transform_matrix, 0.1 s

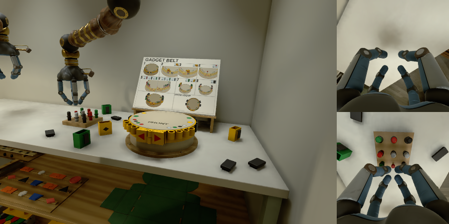R 632 88 109, 0 -1 -100, -69 72 0, 21, tips 0 -20 179, 20 0 178, 0 20 179, -20 0 179. L 640 519 216, 0 0 -100, 0 -100 0, 50, tips 0 35 179, 34 0 178, 0 -35 179, -35 0 179. Base. Camera -138 -578 303, 95 21 -25, 23 -97 4
right matrix: -0.720 -0.694 -0.002 0.632 -0.694 0.720 -0.006 0.088 0.006 -0.003 -1.000 0.109; gripper: 0.021; thumb: 0.000 -0.020 0.179; index: 0.020 0.000 0.178; middle: 0.000 0.020 0.179; ring: -0.020 0.000 0.179
left matrix: 1.000 0.000 -0.002 0.640 0.000 -1.000 -0.002 0.519 -0.002 0.002 -1.000 0.216; gripper: 0.050; thumb: 0.000 0.035 0.179; index: 0.034 0.000 0.178; middle: 0.000 -0.035 0.179; ring: -0.035 0.000 0.179
base: 0.000 0.000 0.000

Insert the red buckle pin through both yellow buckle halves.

right matrix: -0.720 -0.694 -0.003 0.632 -0.694 0.720 -0.007 0.089 0.007 -0.003 -1.000 0.106; index: 0.021 0.000 0.179
left matrix: 1.000 0.000 -0.002 0.640 0.000 -1.000 -0.002 0.519 -0.002 0.002 -1.000 0.215; index: 0.035 0.000 0.178; middle: 0.000 -0.035 0.178; ring: -0.035 0.000 0.178
